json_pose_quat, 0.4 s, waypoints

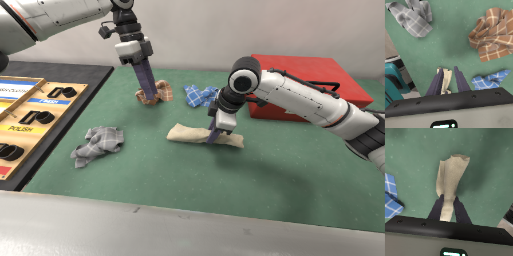R 417 -32 841, 1 18 -98, -100 2 0, 32. L 514 194 941, -24 -17 -95, 97 -2 -25, 34. Base. Head 6 54. Camera 142 7 1267, 58 6 -81, 10 -99 0
{"right": {"position": [0.417, -0.032, 0.841], "rotation": [0.066, -0.697, 0.711, 0.062], "gripper": 0.032}, "left": {"position": [0.514, 0.194, 0.941], "rotation": [0.028, -0.697, -0.701, 0.147], "gripper": 0.034}, "base": [0.000, 0.000, 0.000], "head": [0.101, 0.949]}

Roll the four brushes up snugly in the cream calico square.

{"right": {"position": [0.399, -0.032, 0.830], "rotation": [0.064, -0.698, 0.710, 0.064], "gripper": 0.030}, "left": {"position": [0.514, 0.193, 0.941]}}
